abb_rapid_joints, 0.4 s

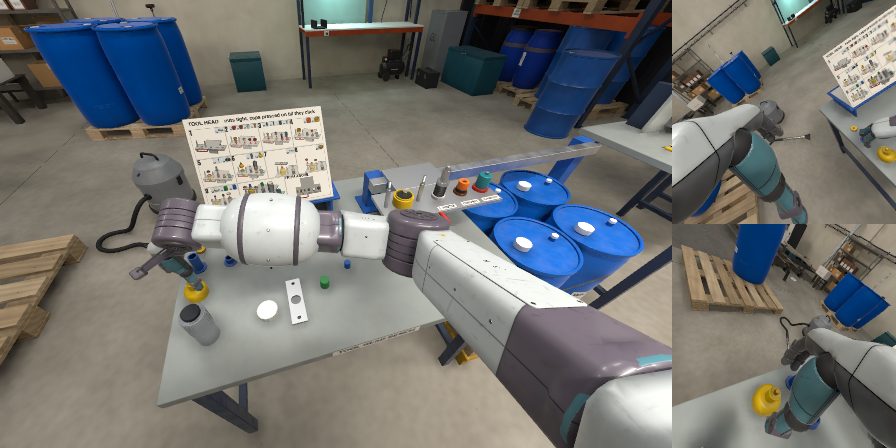R joints 91 9 -79 93 40 -68 41, 685 273 98, 0 1 -100, 74 67 0, 91, tips 21 3 153, 34 114 155, 9 114 154. L joints 60 79 -3 109 76 -86 20, 635 544 434, 1 0 -100, -100 -1 -1, 119, tips 21 14 152, 30 -130 154, 6 -130 154. Torso joints 430. Base. Head -14 44. Camera 218 -20 647, 70 -18 -69, -24 -97 0
T_ROB_R: MoveAbsJ [90.9,8.7,-78.8,92.7,40.4,-67.8,40.7], vmax, fine, tool0;
T_ROB_R: g_MoveTo 90.7;
T_ROB_R: Set_thumb [21.4,2.7,153.1];
T_ROB_R: Set_index [33.8,113.8,154.7];
T_ROB_R: Set_middle [9.2,113.7,154.4];
T_ROB_L: MoveAbsJ [60.1,78.8,-3.3,109.4,76.5,-85.8,20.1], vmax, fine, tool0;
T_ROB_L: g_MoveTo 119.0;
T_ROB_L: Set_thumb [21.4,13.5,151.9];
T_ROB_L: Set_index [29.9,-129.6,153.6];
T_ROB_L: Set_middle [5.8,-130.1,154.5];
Set_torso [429.7];
Set_base [0.0,0.0,0.0];
Set_head [-14.1,43.9];

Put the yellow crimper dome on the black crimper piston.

T_ROB_R: MoveAbsJ [88.2,8.7,-81.3,90.0,37.6,-63.6,40.9], vmax, fine, tool0;
T_ROB_R: g_MoveTo 75.4;
T_ROB_R: Set_thumb [21.5,11.4,153.1];
T_ROB_R: Set_index [33.8,106.7,154.7];
T_ROB_R: Set_middle [9.2,105.6,154.4];
T_ROB_L: MoveAbsJ [59.9,78.8,-3.2,109.4,76.5,-85.7,20.1], vmax, fine, tool0;
